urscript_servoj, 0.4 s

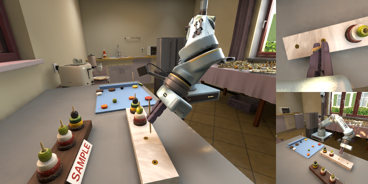R joints 26 56 -13 57 -47 62 -118, 616 -473 96, -6 -62 -78, -99 10 0, 3. Torso joints 483. Camera 903 -577 269, -92 22 -32, 24 97 -4
servoj([0.4611, 0.9738, -0.2232, 0.9973, -0.8149, 1.0888, -2.0612])
rq_move(245)
set_torso([0.483])

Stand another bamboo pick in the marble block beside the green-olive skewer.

servoj([0.4622, 0.9983, -0.2434, 0.9952, -0.8302, 1.0465, -2.0202])
rq_move(255)
